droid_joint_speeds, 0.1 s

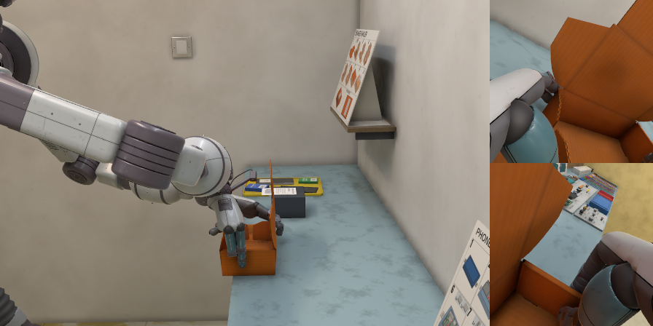R joints 91 26 -100 94 54 -113 168, 670 -137 804, 13 -10 -99, -7 -99 9, 0, tips 24 42 152, 25 66 154, 9 56 79. L joints 43 35 -40 88 97 -28 14, 718 53 804, -6 -91 -41, -100 7 0, 119, tips 21 37 138, 30 -152 138, 6 -152 139. Torso joints 496. Base. Camera 504 -1457 1388, 14 96 -24, 99 -15 -3

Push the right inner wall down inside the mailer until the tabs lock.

[0.19, -0.24, -0.40, -0.22, 0.21, -0.04, 0.19, 1.00, 0.000, 0.000, 0.000, -0.003, 0.013, -0.002, 0.000, 0.000, 0.000, -0.01, -0.01, 0.00, -0.01, 0.01, 0.00, -0.01, 0.00, 0.000, 0.000, 0.000, 0.000, 0.000, 0.000, 0.000, 0.000, 0.000, 0.003, 0.000, 0.000, 0.00]
